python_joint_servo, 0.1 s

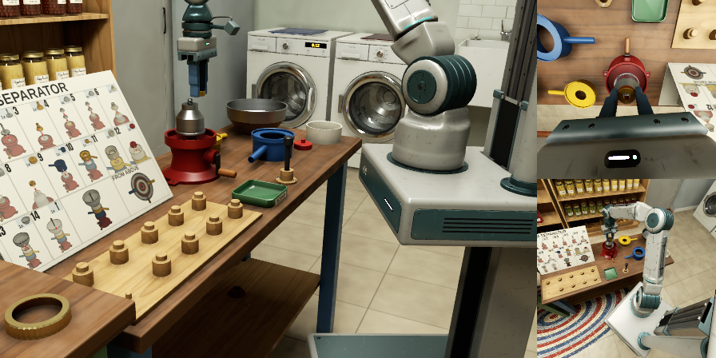R joints 53 36 44 94 -27 63 -160, 532 -204 211, -1 1 -100, 36 93 0, 30. Torso joints 438. Base. Camera 452 1053 451, -7 -94 -34, -100 6 3
arm.servo_j([0.929, 0.626, 0.768, 1.638, -0.475, 1.099, -2.794])
arm.gripper.move(0.030)
torso.move(0.438)
base.move(0.000, 0.000, 0.000)

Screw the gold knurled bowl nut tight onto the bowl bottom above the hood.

arm.servo_j([0.918, 0.641, 0.762, 1.611, -0.480, 1.111, -2.795])
arm.gripper.move(0.025)
